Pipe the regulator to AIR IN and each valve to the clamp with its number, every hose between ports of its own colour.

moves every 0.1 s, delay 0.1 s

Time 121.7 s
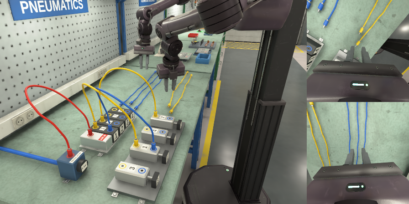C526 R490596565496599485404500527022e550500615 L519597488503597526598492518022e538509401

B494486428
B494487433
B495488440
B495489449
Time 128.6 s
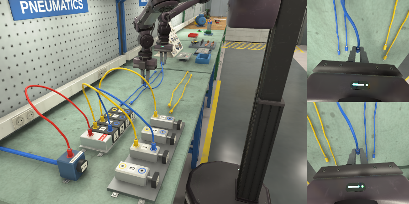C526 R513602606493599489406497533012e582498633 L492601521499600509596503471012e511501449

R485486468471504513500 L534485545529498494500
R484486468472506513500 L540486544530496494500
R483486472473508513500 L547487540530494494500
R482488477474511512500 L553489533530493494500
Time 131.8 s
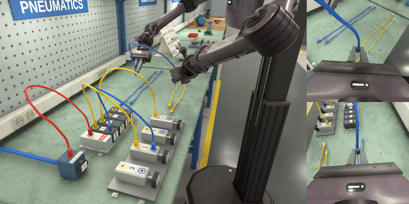C526 R474592521480562424403501526012e548510605 L526592493467558574592502539012e577519378

B498513564
B499512556
B499509546
B499507535
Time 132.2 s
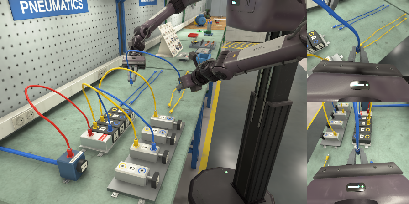C526 R474592490494562422400501509012e531510586 L530592471454558567584502555012e600519368

B499505523
B500502510
hold
hold
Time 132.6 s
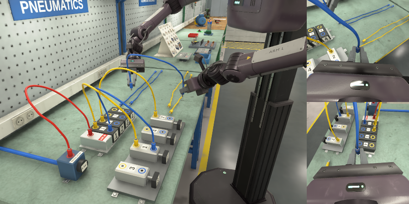C526 R475592483497562421400501505012e528510581 L531592467452558565581502558012e605519366

hold
hold
hold
hold
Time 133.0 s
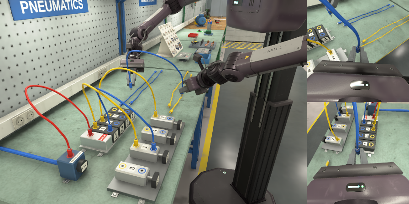C526 R474592484497561421400501505012e528510582 L531592467452558565581502558012e605519366

hold
hold
hold
hold
R501499499 L501499498
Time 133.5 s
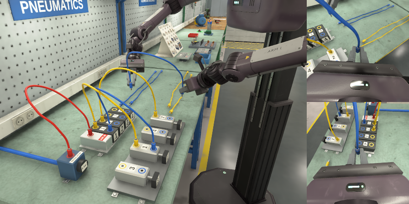C526 R474592484497561421400501505012e528510582 L531592467452558565581502558012e605519366

R501499494500502500500 L501499492500497500500
R499499488501505500500 L502499484499493499500
R497499475502509500500 L503499472499488499500
R494500463502513500500 L502499461499484499500
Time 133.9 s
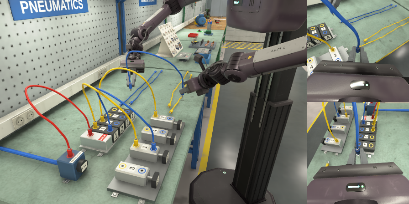C526 R473593480493562422401502510012e527512579 L531592462448560561577502564012e610517364

R491503453501516500500 L500502459500482499500
R489506448500517501500 L497506462501482500500
R492512452498514503500 L495514470502485501500
R496517462496509504500 L495519478501489501500
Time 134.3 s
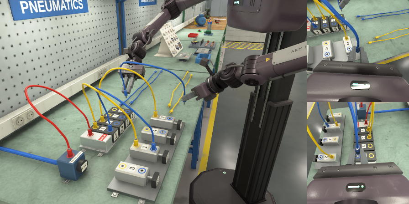C526 R469595459475563426405501532012e524521567 L531594445434560546557500582012e619515362

R500517477496505503500 L497518489501494501500
R501513491 L499514496
R501507499 L501508500
L501502501
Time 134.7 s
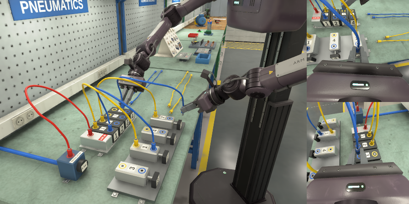C526 R469602450469559425408500538012e525526561 L529602440430558541551500586012e619518363

R501500501
hold
hold
hold
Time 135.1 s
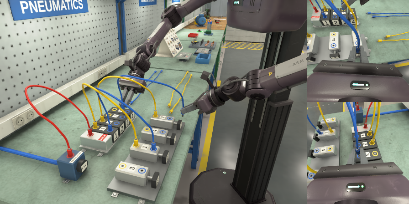C526 R469602450469559425408500538012e525526560 L529602440430559541551500586012e619518363

R500499502 L500499501
R499499503 L499498502
hold
L500499501
hold
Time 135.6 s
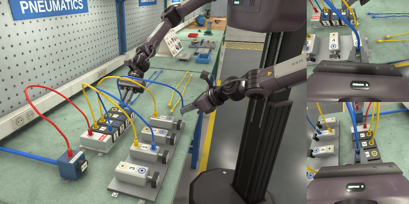C526 R468602450469559425408500538012e525526561 L529602440430559541551500586012e618518364

hold
hold
R500500496 L497500503
R498500491 L493501506
R495501484499500500500 L487502509
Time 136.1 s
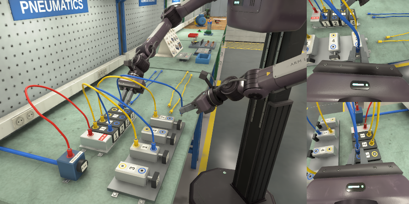C526 R468602448469559425408500538012e524527559 L527602441430558541551500586012e617519364

R493503479 L482504512499500500500
R492506477499500500500 L481506513
R493508480499500501500 L483508512
R497508487499500501500 L490509508
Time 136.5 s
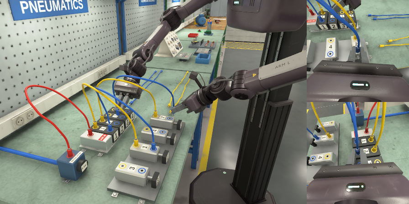C526 R464605438469558424408500538012e523529548 L518605446430559541551500586012e610525368

R500508495 L496509504
R501507499 L500508502
R501507501 L501507502
R501508502501500500500 L502508499499499499500e494501502
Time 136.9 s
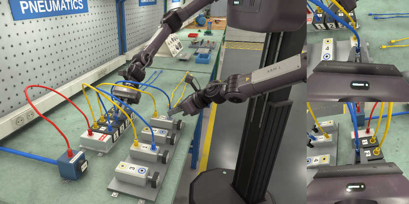C526 R464609437469557424408500538012e524531544 L517609447430559541551500586012e608527370

R501508503502501499500 L502509498
R502507502
L503507498498500498500
L502506498498500498500
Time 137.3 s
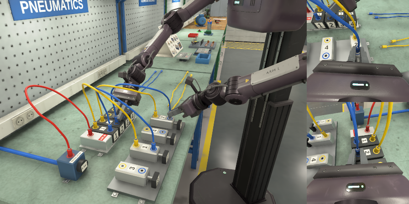C526 R464610437468558425408500539012e524531543 L517610447430559540550501586012e607527370

hold
R502504502
R502507503 L503508498
R502511504502500499500 L503512497498500497500
R502514505504500499500 L504516496497499496500
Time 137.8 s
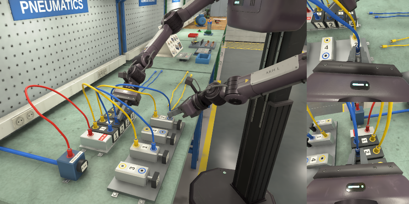C526 R464611437468557424408500539012e524532542 L517610447430558541550501586012e607527370

R502518506505500498500 L505519495496499496500
R502522507505500497500 L505523494496499495500
R503523508506501497500 L506526493495499493500
R503523508 L506526493
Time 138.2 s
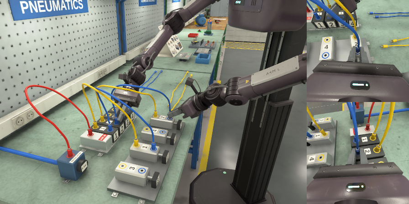C526 R464612437468558425408499539012e525532540 L517611447429559540549501587012e606528371

hold
hold
hold
hold
R502515505504500498500 L504514496497500496500
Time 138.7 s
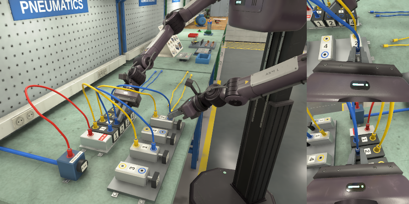C526 R464612437467558425408499539012e525532540 L517612447429559539549501587012e606528371

R502507503502500499500 L503507498498499498500
R501502501501500500500 L502502499499500500500
R501497500500500500500 L501498500500500501500
L500497501
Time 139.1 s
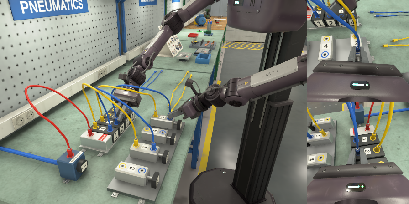C526 R464612437468558425408500539012e524532542 L517612447429559539549501587012e607529371

hold
hold
R501496500499500501510 L500497501500500501510
hold
hold
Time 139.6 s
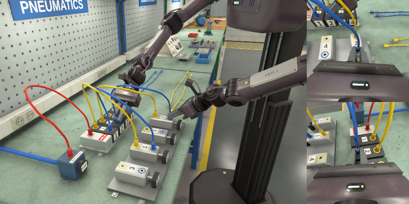C526 R464612437468558425408499539012e524532542 L517612447429559539549501587012e607528371

R502499501
hold
hold
R502498504 L505499498
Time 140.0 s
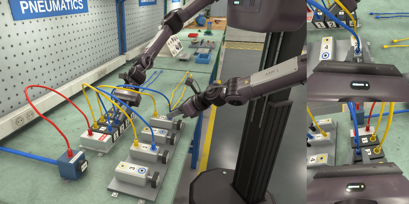C526 R464611437467557425408499539022e525532542 L517611447429558539549501587022e607528371

R505495510501500499500 L510495495500500499500
R509488521503499498500 L519489491498501498500
R514480533505498498500 L529480488497502497500
R519478544509496497500 L535476487495503494500
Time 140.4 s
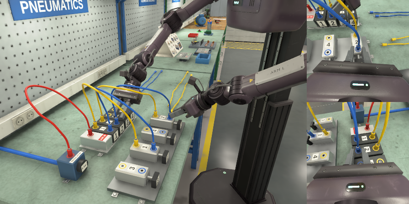C526 R466608443469560426408500538022e523528554 L523607444431561539550502586022e613522366

R522480552515492496500 L538477488491506489500
R522483557521489495500 L534481493488509486500
R521488560524487494500 L527486498487512484500
R520492562525485494500 L518491503486514483500
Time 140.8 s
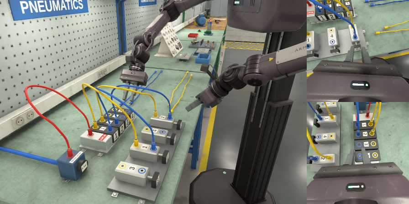C526 R475599466481578441404497526022e522513569 L538598440446576536560504580022e618510360

R520494564525483494500 L509496507485516482500
R520497563524482495500 L500501512486517483500
R518500559521483496500 L490505516488517484500
R515502547516486496500 L487506516491514487500e438503528
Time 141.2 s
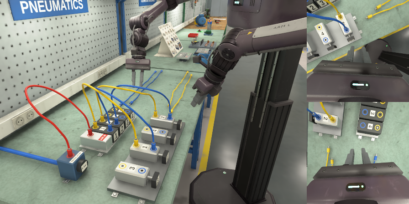C526 R483597493498595470400498500022e521503574 L540597444476593528578501563022e595512366

R510503533511490497500 L488504513494510491500
R507502518507494499500 L493503508497506495500
R505500506 L498501503499502498500
hold
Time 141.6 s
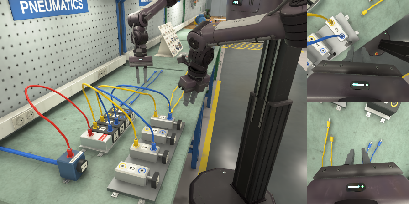C526 R486598506504599484401501488022e521501575 L535599449491597523585496552022e582512373

R502499499
hold
L501500500
hold
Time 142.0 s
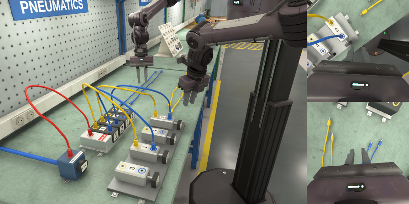C526 R486598506504599484401502487022e521501575 L535599448491597523585496552022e582512373

R501500499 L502501499
hold
hold
hold
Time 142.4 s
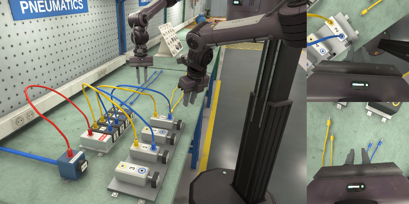C526 R486598506504599484401502487022e520501575 L536599448491597523585496552022e583512372

B499499497
B494499488
B488498475
B481496463
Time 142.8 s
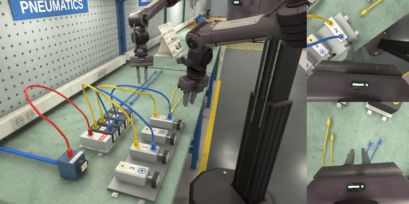C526 R488599509504599484401502490022e526501580 L535599451491597524586495550022e581512375

B476495452
B471495443
B467494435
B465494430
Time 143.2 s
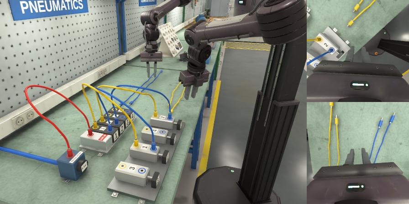C526 R503598536501599484400502506022e554501600 L541599470495597525593496536022e573512389

B463494427
B463494426
B464494427
B466495431
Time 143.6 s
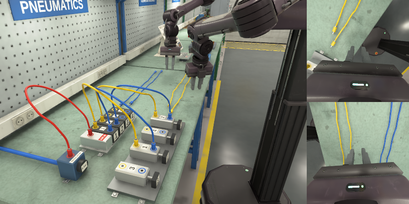C526 R531598568497599484404502528022e595501619 L553599496501597525599496514022e566512410

B469495437
B473495445
B478496455
B483497466
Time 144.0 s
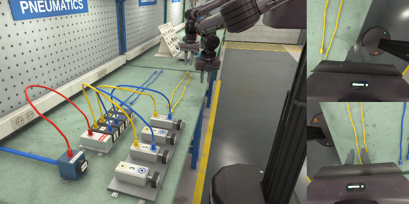C526 R559598589494599485411501545022e628501627 L568599514505597524600496495022e564512426

B489497478
B495498491
hold
hold
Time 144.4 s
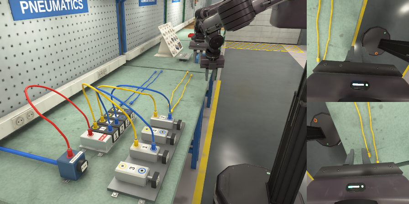C526 R568598594493599485414501550022e637501628 L573599519507597524599496490022e564512430

hold
hold
R503498500500500500500
hold
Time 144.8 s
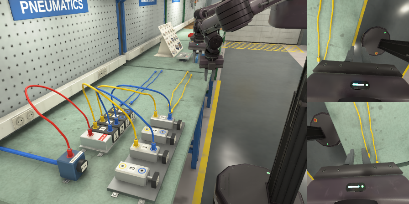C526 R567598594493599485413502550022e637501628 L572599518507597524599496490022e564512430

hold
hold
R499499502503499498500 L493500494497502501500
R499499505507498495500 L484501489493503503500
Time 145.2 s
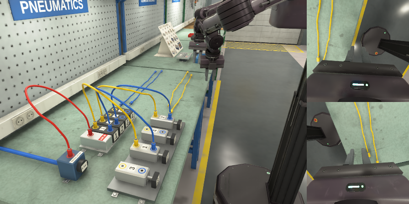C526 R568598595494599485413502550022e636501628 L572599518507597524599496489022e564512430

R497500509513497491500 L470504481487506506500
R496502513518496489500 L457507473482509508500
R496504515521496489500e455494472 L449508467479509509500e486475534
R497507517522495490500e454490467 L446509463477509509500e484463543
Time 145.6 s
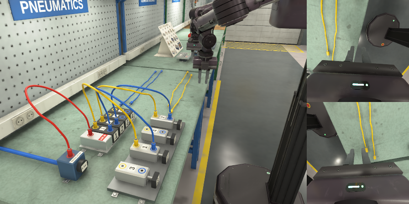C526 R566599599507599507411504546022e620500619 L557602509499600502598501479022e559505440

R498508520523494492500e458491465 L445507460475508509500e490469549
R500508523523493493500e464496464 L446505460474506509500e497483552
R501509524521493494500e471505465 L452504463474505508500e503499552
R501510522518493494500 L460504467476503506500
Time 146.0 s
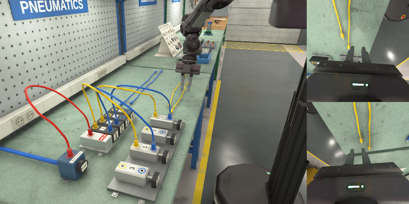C526 R565603609517590541407500538022e605498605 L532605491485592465595503468022e556497461

R501512515512495495500 L475507477483501504500
R501512507507497497500 L487511487490501502500
R502507502 L496508494495501501500
hold
